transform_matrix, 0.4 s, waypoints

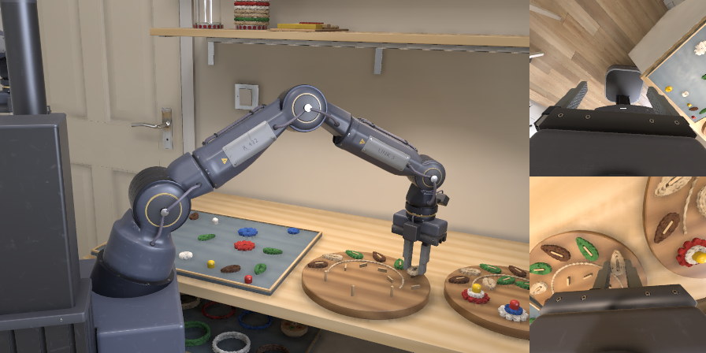R 50 -771 50, 0 0 -100, -83 -55 0, 26. L 431 111 291, 0 0 -100, 0 -100 0, 110. Base. Camera -940 -178 582, 93 -22 -28, -23 -97 2
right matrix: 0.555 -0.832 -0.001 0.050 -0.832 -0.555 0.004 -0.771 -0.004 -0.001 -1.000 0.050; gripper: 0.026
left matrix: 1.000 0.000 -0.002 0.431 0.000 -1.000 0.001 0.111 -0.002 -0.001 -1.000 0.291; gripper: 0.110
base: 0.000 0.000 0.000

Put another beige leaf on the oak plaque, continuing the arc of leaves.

right matrix: 0.547 -0.837 -0.002 0.050 -0.837 -0.547 0.005 -0.770 -0.005 -0.001 -1.000 0.042; gripper: 0.020
left matrix: 1.000 0.000 -0.001 0.431 0.000 -1.000 0.000 0.111 -0.001 0.000 -1.000 0.291
